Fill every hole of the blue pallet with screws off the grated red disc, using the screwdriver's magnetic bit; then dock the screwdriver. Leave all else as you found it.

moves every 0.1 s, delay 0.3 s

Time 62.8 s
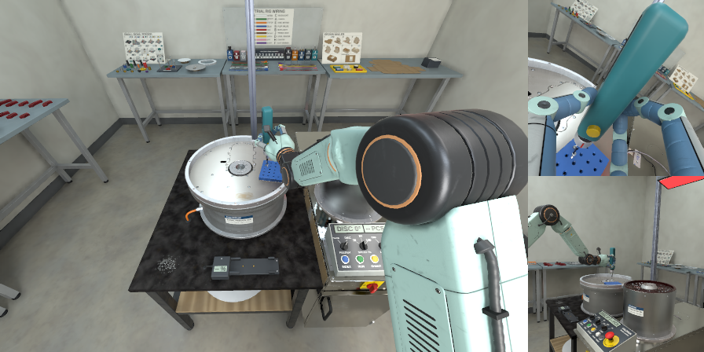C543 R506600410474512596597500526023t500467646i507511641m492511641e539535288 E499543

R498504500
R499504500
R500506500
R500507500
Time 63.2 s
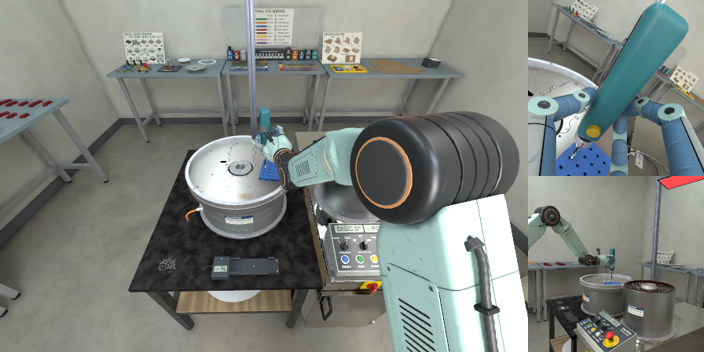C543 R504601410474512596597500526023t500467646i507511641m492511641e538536289 E499543

R500506500
R500504499
R502502499
R504500499
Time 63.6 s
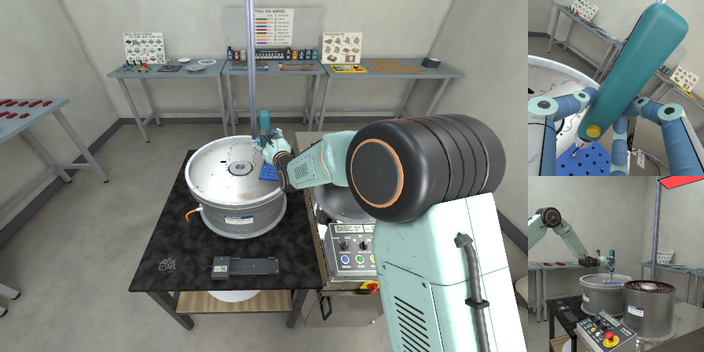C543 R504604411474512596597500526023t500467646i507511641m492511641e538538291 E499543

R507500499
R509500498
R510499498
R510495498
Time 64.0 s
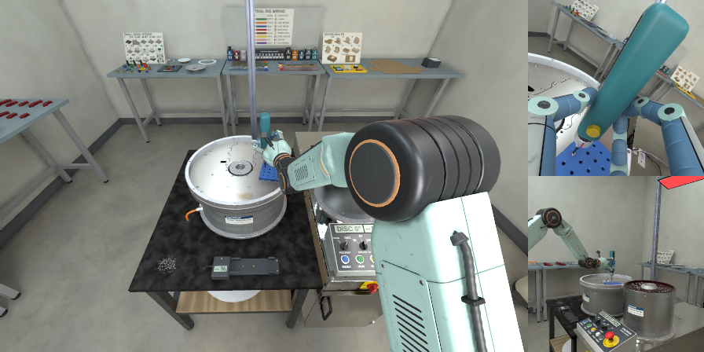C543 R505605410474512596597500526023t500467646i507511641m492511642e539538291 E499543

R510486498500501500500
R513477498500502500500
R519468496500503500500
R526464495500504500500
